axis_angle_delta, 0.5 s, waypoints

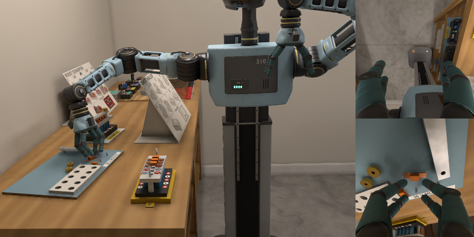R 262 -591 907, 15 24 -96, -86 51 0, 28, tips 19 -22 131, 19 22 131, -19 22 131, -19 -22 131. L 308 101 1187, 0 0 -100, 0 -100 0, 112, tips 19 66 131, 19 -66 131, -19 -66 131, -19 66 131. Base. Camera 1532 -133 1390, -96 -10 -28, -9 99 -5

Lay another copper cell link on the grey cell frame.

right position: 0.0 0.1 -1.6; rotation: 0.44 0.02 -0.90 0.9; gripper: 0.2; thumb: 0.0 0.8 0.0; index: 0.0 -0.9 -0.1; middle: 0.0 -0.8 0.0; ring: 0.0 0.7 0.0
left position: -0.1 0.0 0.0; rotation: -0.68 -0.73 0.03 0.1
base: 0.1 0.0 0.0
